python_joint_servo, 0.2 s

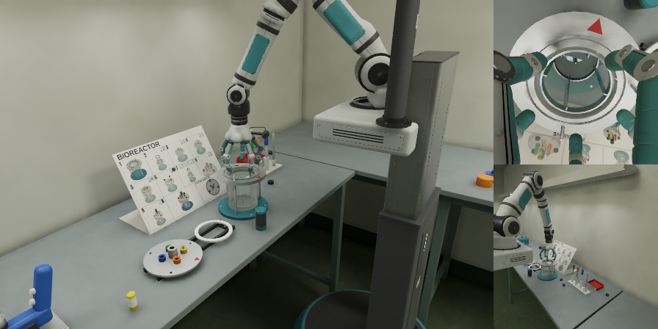R joints -29 33 120 1 26 -22, 450 215 187, 0 1 -100, 63 77 1, 103, tips 0 -60 146, 57 -18 147, 35 48 147, -35 48 147, -57 -18 146. Torso joints 859. Base. Camera -311 1147 673, 57 -73 -38, -79 -61 -4
arm.servo_j([-0.500, 0.571, 2.100, 0.009, 0.462, -0.392])
arm.gripper.move(0.103)
arm.move_thumb(0.000, -0.060, 0.146)
arm.move_index(0.057, -0.018, 0.147)
arm.move_middle(0.035, 0.048, 0.147)
arm.move_ring(-0.035, 0.048, 0.147)
arm.move_little(-0.057, -0.018, 0.146)
torso.move(0.859)
base.move(0.000, 0.000, 0.000)

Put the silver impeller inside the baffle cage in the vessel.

arm.servo_j([-0.500, 0.539, 2.102, 0.008, 0.494, -0.390])
arm.gripper.move(0.104)
arm.move_index(0.058, -0.019, 0.147)
arm.move_middle(0.035, 0.049, 0.147)
